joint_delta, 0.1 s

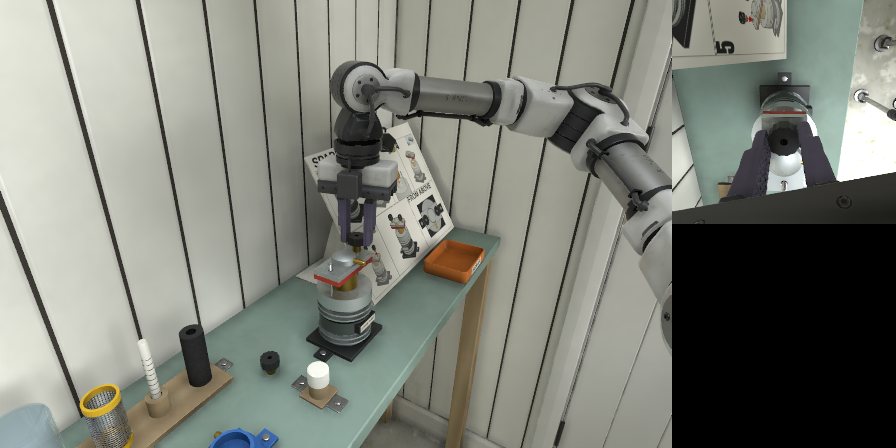R joints 50 109 -75 108 -67 97 127, 677 64 172, 1 0 -100, -90 -44 -1, 26. Torso joints 526. Camera 276 469 445, 68 -61 -41, -67 -74 -2

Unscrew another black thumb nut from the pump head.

R488468520498478533242490
